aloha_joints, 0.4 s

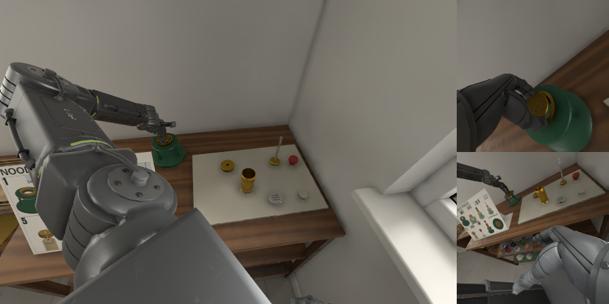R joints 7 47 -41 136 83 -67 40, 204 -28 1015, -79 44 -42, 60 70 -39, 81, tips 13 -10 103, 18 89 104, 3 89 105, -11 90 102, -24 88 86. L joints 53 103 -99 86 47 -27 88, 276 708 938, 0 0 -100, -46 -89 0, 48, tips 13 -9 105, 18 -70 106, 4 -69 106, -10 -63 102, -23 -64 92. Torso joints 833. Base. Head 50 47. Camera 102 63 1502, 43 52 -73, 77 -64 0
[0.921, 1.796, -1.731, 1.506, 0.822, -0.473, 1.527, 0.59, 0.013, -0.009, 0.105, 0.018, -0.070, 0.106, 0.004, -0.069, 0.106, -0.010, -0.063, 0.102, -0.023, -0.064, 0.092, 0.130, 0.816, -0.717, 2.372, 1.451, -1.173, 0.693, 1.00, 0.013, -0.010, 0.103, 0.018, 0.089, 0.104, 0.003, 0.089, 0.105, -0.011, 0.090, 0.102, -0.024, 0.088, 0.086, 0.833, 0.000, 0.000, 0.000, 0.880, 0.823]

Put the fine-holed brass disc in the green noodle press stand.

[0.917, 1.844, -1.681, 1.569, 0.856, -0.502, 1.461, 0.71, 0.013, -0.003, 0.105, 0.018, -0.076, 0.105, 0.004, -0.076, 0.106, -0.010, -0.073, 0.102, -0.023, -0.073, 0.091, 0.129, 0.817, -0.717, 2.372, 1.452, -1.173, 0.692, 1.00, 0.013, -0.010, 0.103, 0.018, 0.089, 0.104, 0.003, 0.089, 0.105, -0.011, 0.090, 0.102, -0.024, 0.088, 0.086, 0.833, 0.000, 0.000, 0.000, 0.878, 0.823]
